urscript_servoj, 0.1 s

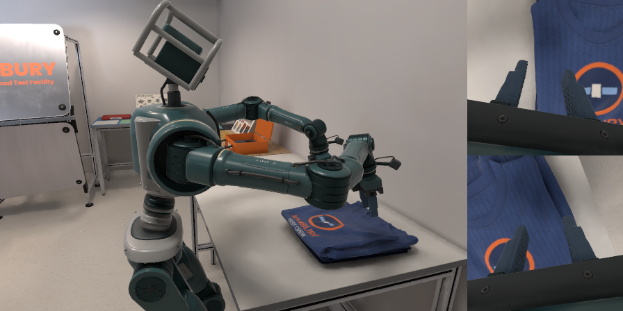R joints 85 33 -83 82 -107 83 59, 589 -169 171, 28 0 -96, -15 -99 -5, 44. L joints 99 20 -105 81 -95 72 54, 573 72 170, 29 0 -96, -15 -99 -4, 44. Torso joints 423. Base. Camera 30 -895 581, 18 94 -28, 98 -19 -1
servoj([1.4770, 0.5777, -1.4476, 1.4387, -1.8676, 1.4472, 1.0214]) # right
rq_move(154) # right
servoj([1.7236, 0.3475, -1.8252, 1.4159, -1.6566, 1.2528, 0.9406]) # left
rq_move(154) # left
set_torso([0.423])
set_base([0.000, 0.000, 0.0000])

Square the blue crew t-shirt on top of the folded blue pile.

servoj([1.4907, 0.5415, -1.4621, 1.3519, -1.8699, 1.4392, 0.8722]) # right
servoj([1.7079, 0.3328, -1.8143, 1.3309, -1.6415, 1.2502, 0.9692]) # left
set_base([0.000, 0.000, 0.0002])
